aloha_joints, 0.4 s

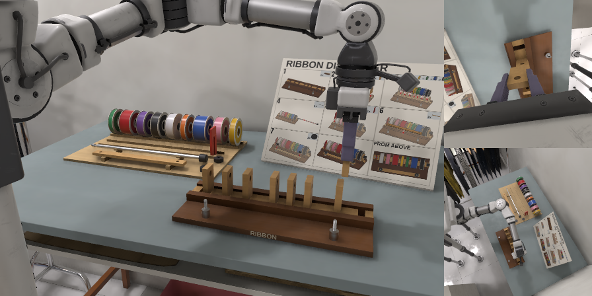R joints 1 107 98 91 73 82 -8, 620 -397 145, 0 0 -100, -99 -13 0, 35. Torso joints 608. Base. Camera -62 -500 383, 83 45 -33, 47 -88 -2
[0.014, 1.867, 1.709, 1.596, 1.277, 1.434, -0.133, 0.32, 0.608, 0.000, 0.000, 0.000]

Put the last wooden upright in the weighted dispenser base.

[0.130, 1.794, 1.783, 1.515, 1.343, 1.381, -0.164, 0.27, 0.608, 0.000, 0.000, 0.000]
